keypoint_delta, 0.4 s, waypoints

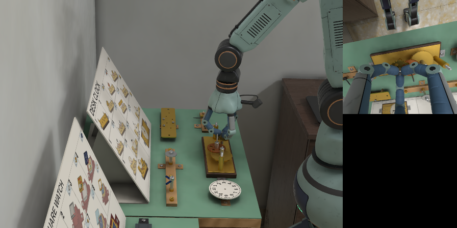R 179 818 1439, 1 100 0, -64 0 -77, 7, tips 0 -11 132, 10 5 131, -10 6 131. Base. Camera 1687, 2 46 89, 100 -4 0

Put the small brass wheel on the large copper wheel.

R500516500496501496504501506t500507495i489494492m509493492
